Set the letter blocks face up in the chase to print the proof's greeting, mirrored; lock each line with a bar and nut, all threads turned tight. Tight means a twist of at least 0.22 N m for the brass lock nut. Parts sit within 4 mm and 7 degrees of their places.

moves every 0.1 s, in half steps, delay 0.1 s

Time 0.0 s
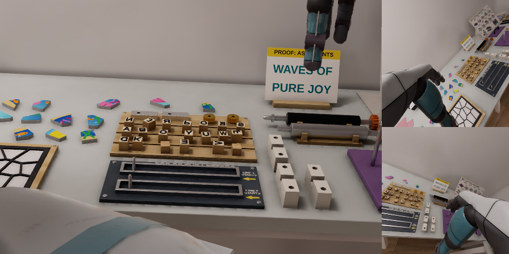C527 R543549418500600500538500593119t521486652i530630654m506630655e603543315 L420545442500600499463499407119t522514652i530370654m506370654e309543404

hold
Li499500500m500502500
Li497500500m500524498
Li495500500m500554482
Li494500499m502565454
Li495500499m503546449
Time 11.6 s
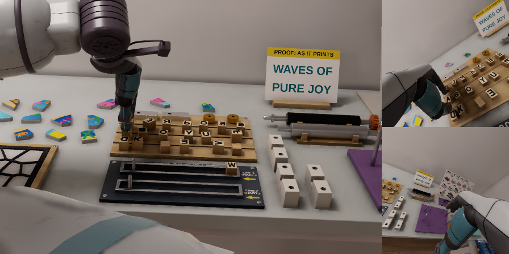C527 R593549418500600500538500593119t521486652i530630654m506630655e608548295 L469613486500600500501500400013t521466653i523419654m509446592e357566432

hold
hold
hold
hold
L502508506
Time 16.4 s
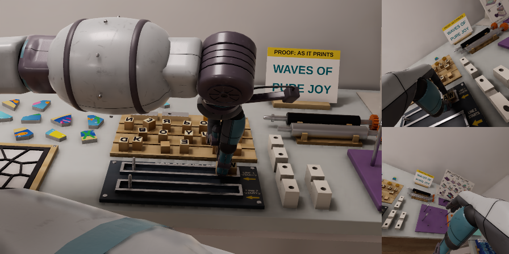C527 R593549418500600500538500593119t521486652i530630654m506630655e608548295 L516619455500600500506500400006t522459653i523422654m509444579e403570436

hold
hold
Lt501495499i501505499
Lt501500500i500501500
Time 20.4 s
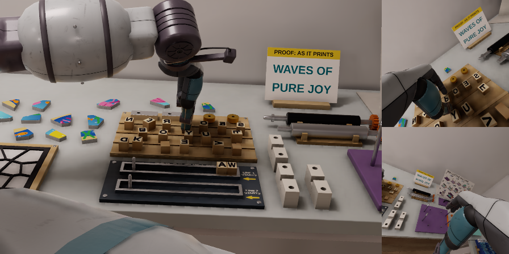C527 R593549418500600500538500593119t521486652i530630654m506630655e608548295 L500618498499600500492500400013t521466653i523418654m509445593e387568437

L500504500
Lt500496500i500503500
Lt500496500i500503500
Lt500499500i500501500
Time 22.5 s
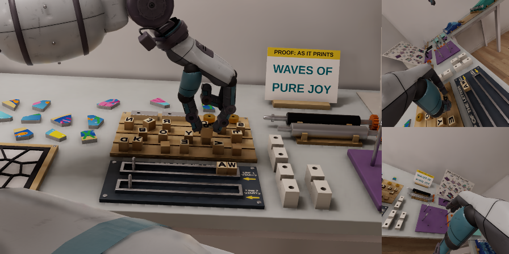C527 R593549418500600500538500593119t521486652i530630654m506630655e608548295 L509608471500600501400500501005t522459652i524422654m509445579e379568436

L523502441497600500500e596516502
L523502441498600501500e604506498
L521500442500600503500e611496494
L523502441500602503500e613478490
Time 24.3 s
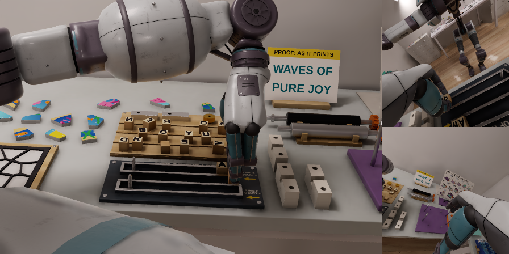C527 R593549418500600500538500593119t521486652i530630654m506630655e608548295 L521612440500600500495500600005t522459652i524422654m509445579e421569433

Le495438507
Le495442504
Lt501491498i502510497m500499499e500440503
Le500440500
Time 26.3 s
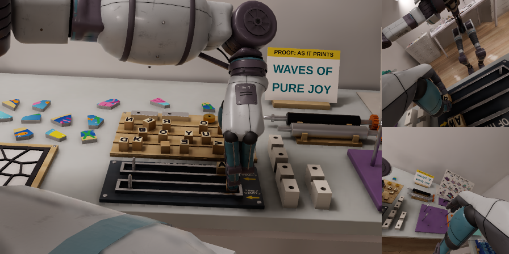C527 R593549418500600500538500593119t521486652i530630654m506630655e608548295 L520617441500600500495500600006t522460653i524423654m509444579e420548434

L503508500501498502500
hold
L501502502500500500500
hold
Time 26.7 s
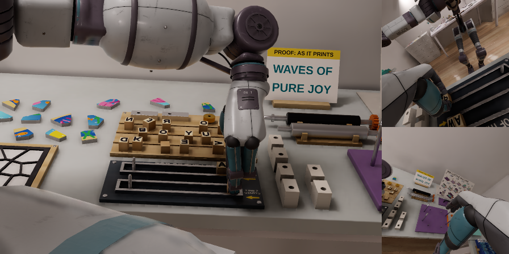C527 R593549418500600500538500593119t521486652i530630654m506630655e608548295 L521618441500600500494500600006t522460653i524422654m509444579e421550433

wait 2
Lt501495499i500505499
Lt500501500i500501500
Li500499500
hold
Lt500501500i500499500
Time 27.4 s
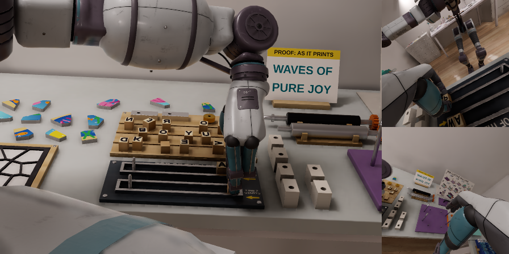C527 R593549418500600500538500593119t521486652i530630654m506630655e608548295 L521618441500600500494500600008t522461653i524421655m509444579e421550433

hold
Lt500503500i500497500
hold
Lt500503500m500500501
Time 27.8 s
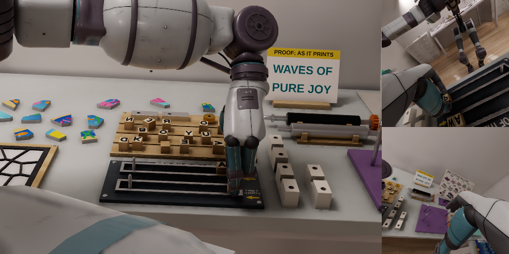C527 R593549418500600500538500593119t521486652i530630654m506630655e608548295 L521618441500600500494500600010t522462653i524420655m509444579e421550433

Lt500503500i499499500m500501506
L500492500i499500500m500502509e503490500
L500478500t500502500m500502509e499478498
L498464507500488500500
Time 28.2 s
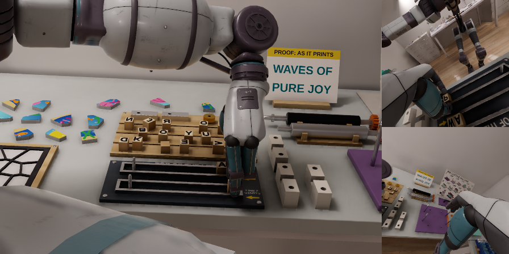C527 R593549418500600500538500593119t521486652i530630654m506630655e608548295 L521618441500600500494500600014t521466653i523417655m509445584e421549433

L494456521500468500500m500501504
L490460535500444500500m500499504
L488472542500422500500t500496499i500503499m500499502e417476513
L488486542499408498500t500499500i500501500m500499502e400472512
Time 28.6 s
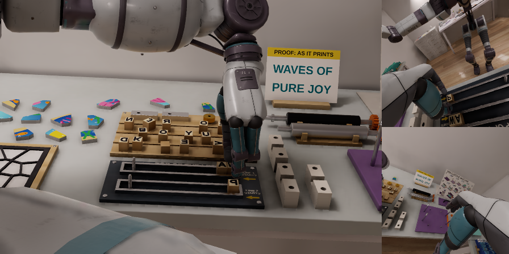C527 R594549418500600500538500593119t521486652i530630654m506630655e608548295 L520610445500600501474499596014t521467653i523417655m509447591e415545434

L488492542500402497500t500499500i500501500e393464507
L490496540500402497500t501496499i501504499m500500498e398458501
L489498539500402497500t501491498i501509498m500501496e412448496
L489500539500404497500t501490498i501509498e426432487
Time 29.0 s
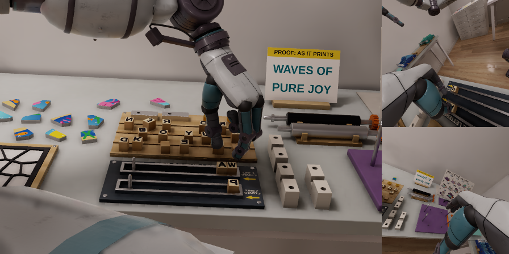C527 R593549418500600500538500593119t521486652i530630654m506630655e608548295 L518608454499600500420499560011t521464652i523419654m509446592e396537436

L490498538502410496500t499504502i499495502m500500503e453410479
L493498535502416496500t499508502i499492502m500500503e484394472
L494504529502424499500e513384463
L495502528502428499500m499499501e542370451
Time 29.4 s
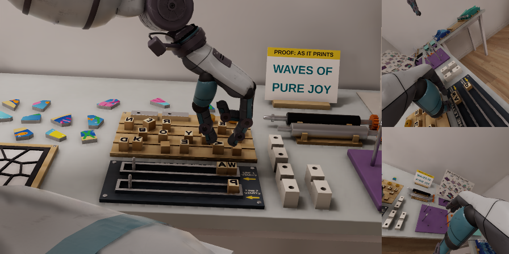C527 R593549418500600500538500593119t521486652i530630654m506630655e608548295 L516608461499600500400499500009t521463653i523420655m509446592e387521432

L494502526502434499500e569364439
L493500522503444500500e586374431
L491500521503452500500e590396433
L491500521501456502500e568432450
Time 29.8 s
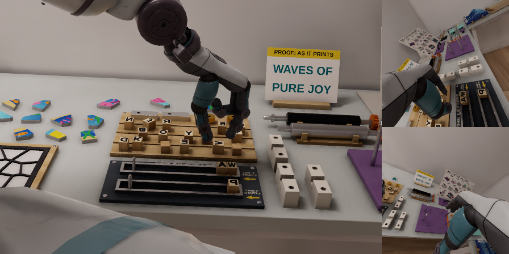C527 R593549418500600500538500593119t521486652i530630654m506630655e608548295 L515608466500600499409500459013t521465653i523418655m508446593e398496422

L493500522501456502500e545464469
L494502524501448502500e533484483
L494502526503442500500e525498495
L495500528503438500500e516514507
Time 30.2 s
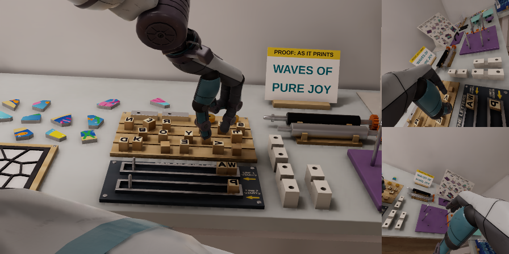C527 R593549418500600500538500593119t521486652i530630654m506630655e608548295 L513608471500600499430499429013t521465653i523418655m508446593e408488415

L495504531503426500500e510538523
L492510536501414502500e516564537
L491518542501418502500e518578543
L490526543501432502500e520584541
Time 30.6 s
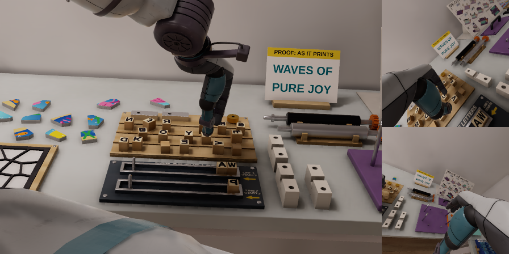C527 R593549418500600500538500593119t521486652i530630654m506630655e608548295 L512608477501600500473500404013t521465653i523418655m508446593e410494419

L493524535501458502500e512564529
L494518524501482502500e501544520
L496508511e493528514
L497506503e490526513
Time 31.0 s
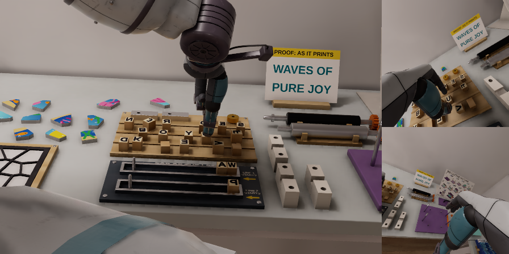C527 R594549418500600500538500593119t521486652i530630654m506630655e608548295 L510612485501600500506500400013t521465653i523418655m508446593e411507426

Le494516508
L500504500
L500502500
hold
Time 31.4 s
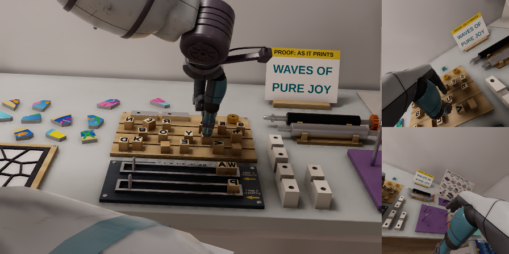C527 R593549418500600500538500593119t521486652i530630654m506630655e608548295 L510613485500600500506500400013t521465653i523418655m508446593e410511427

hold
hold
L501508504e495516507
L501516507498502501500e493526511
L499522508e492530512
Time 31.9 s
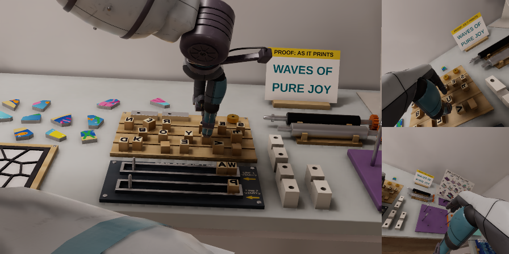C527 R593549418500600500538500593119t521486652i530630654m506630655e608548295 L510613485500600501506501400013t521465653i523418655m508446593e410512428

L500522506e493528511
L500518503e491528511
L500516500t500498500i500501500e492526509
Lt500495500i500504500e492518507
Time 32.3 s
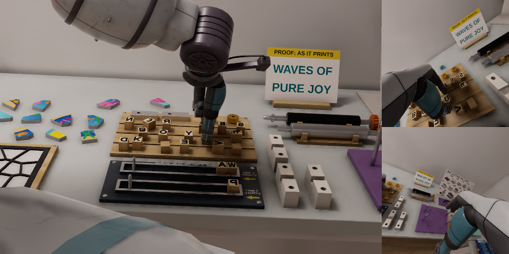C527 R593549418500600500538500593119t521486652i530630654m506630655e608548295 L510617486499600500505500400013t521465653i523418655m508446593e408518430

L500506500
L500502500t500496500i500504500
Lt500501500i499500500
Lt501497499i501504499m500500499
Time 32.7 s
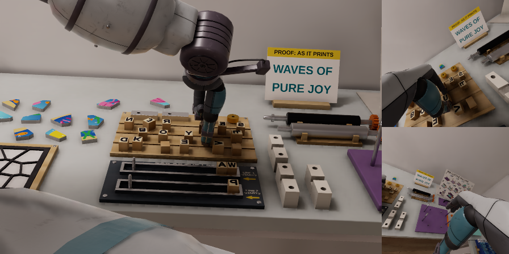C527 R593549418500600500538500593119t521486652i530630654m506630655e608548295 L510619486500600500505500400008t521461653i523421655m508446593e408520431

Lt501492498i501508498m501501496
L500498500t501489497i502511497
L500486500m500500496
L500470497t501489497i502510497m500500496
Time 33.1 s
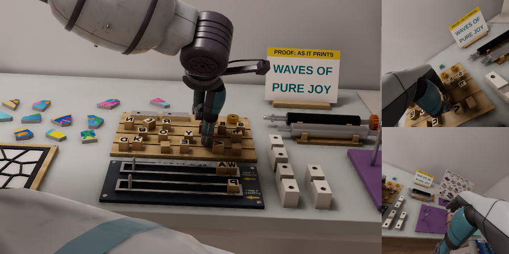C527 R593549418500600500538500593119t521486652i530630654m506630655e608548295 L510619486500600500505500400005t521461653i524423655m509446590e407520431

L502456480m500500496
L503452458499502498500m500500496e474492501
L507464425500504500500i501510497m500500496
L510486402500504500500
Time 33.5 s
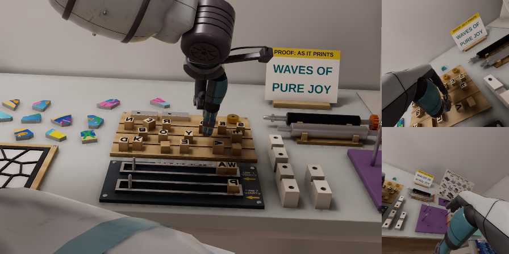C527 R593549418500600500538500593119t521486652i530630654m506630655e608548295 L510611482500600500505500400005t521460653i524423654m509446585e405517430

L516498386500506500500m500500496e506478492
L514502385e511478491
L513502389498504501500e516482491
L511506399498504501500m500498498e519484492
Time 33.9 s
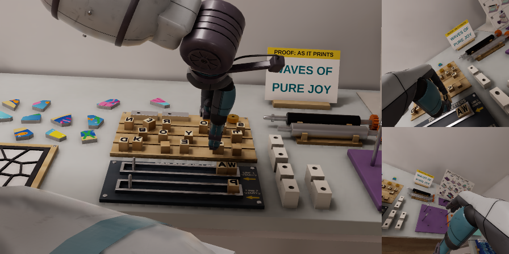C527 R593549418500600500538500593119t521486652i530630654m506630655e608548295 L512609464501600500502500400005t521460653i524423654m509446581e404514429

L511510417498504501500
L508514435
L506516458
L503512476
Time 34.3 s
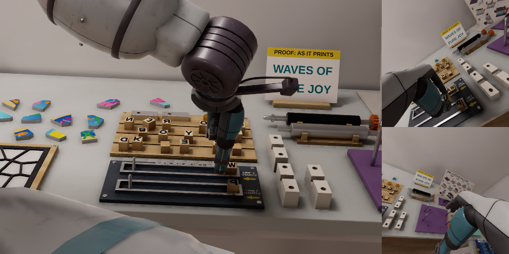C527 R593549418500600500538500593119t521486652i530630654m506630655e608548295 L515611444500600501499501400006t521460653i524423654m509444578e408512428

L501506489
hold
hold
L500500500
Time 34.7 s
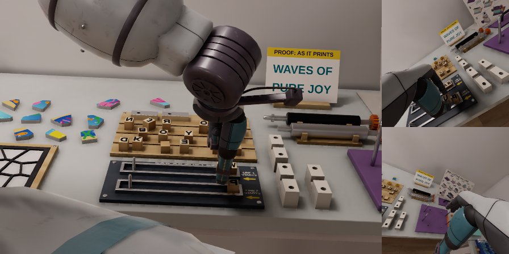C527 R593549418500600500538500593119t521486652i530630654m506630655e608548295 L515613440500600500499500400006t521460653i524423654m509444578e410513428

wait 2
L501508502500496500500
L501514502500494500500
L503520500500494500500e513504500
L503522500
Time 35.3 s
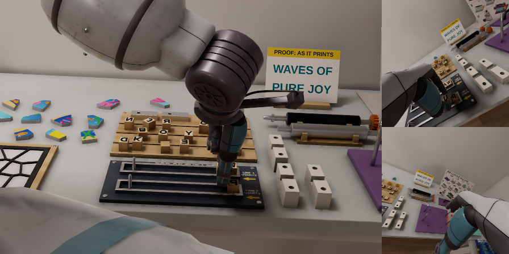C527 R593549418500600500538500593119t521486652i530630654m506630655e608548295 L515614440500600500502500400006t521460653i524423654m509444578e411514428

L502520499
L502518499
L503512500
L504508502t502490497
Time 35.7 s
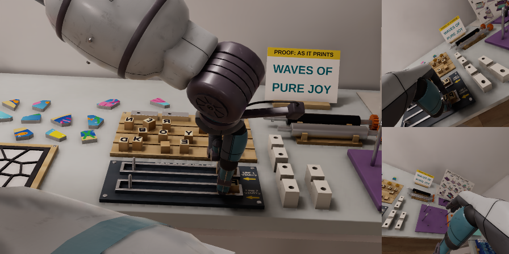C527 R593549418500600500538500593119t521486652i530630654m506630655e608548295 L516618440500600500503500400006t521460653i524423654m509444578e412515429

L503502500
L502502499
hold
hold
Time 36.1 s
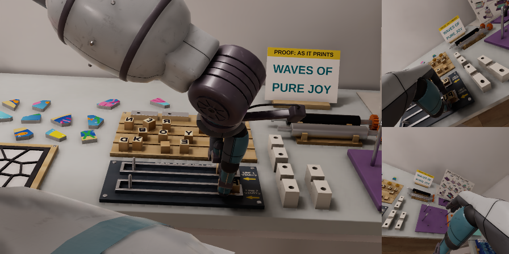C527 R593549418500600500538500593119t521486652i530630654m506630655e608548295 L516619440500600500503500400006t521460652i524423654m509444578e413516429

Lt502492498i501507498
Lt500497499i500503499
Lt500501500i500499500
hold
Lt500501500
Lt500501500i500499500
Lt500503500i499497500
Lt500503500
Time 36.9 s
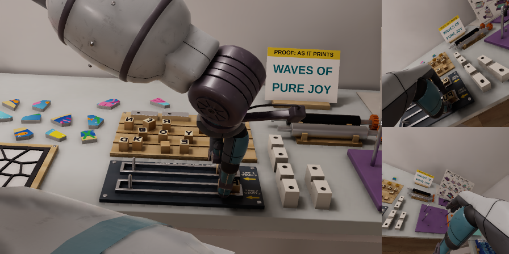C527 R593549418500600500538500593119t521486652i530630654m506630655e608548295 L516619440500600500503500400009t521462653i524421655m509444578e413516429

Li500498500m500501503
Lt500502500i500499500m500502508
L500498500i500499500m500502509
L500486500t501502500m500500508
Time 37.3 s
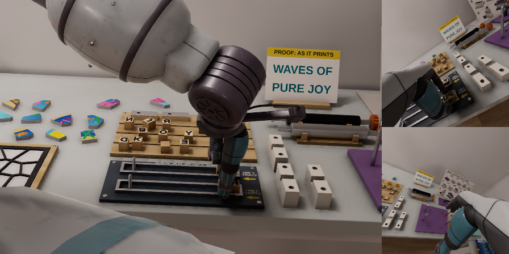C527 R593549418500600500538500593119t521486652i530630654m506630655e608548295 L516619440500600500503500400013t521465653i523418655m509445582e413516429

L500474503m500500506
L492462518t500501501m500500503e480478496
L483460538t500500501i500501500m500500503e470476496
L469470566500498500500t500499500i500502500
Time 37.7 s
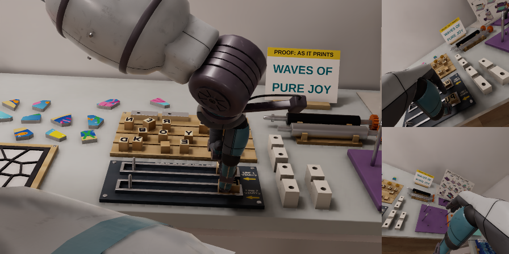C527 R593549418500600500538500593119t521486652i530630654m506630655e608548295 L516614442500600500503500400015t522467653i523417655m509446591e411514428

L461486586500496500500t500494499i500506499m500500499
L456498596500494500500t500498500i499500500m500500501e450508509
L454500597500494500500i500499500e454510508
L454498597500494500500e458510507
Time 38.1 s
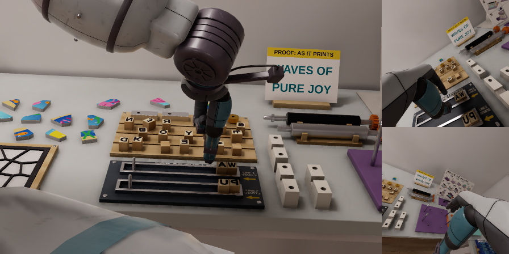C527 R593549418500600500538500593119t521486652i530630654m506630655e608548295 L509611457500600500505500400010t522464653i523421654m509446592e402513429

L456500596t500501500e460516508
L454498597502494499500e466512506
L454500594
L459502588503494500500
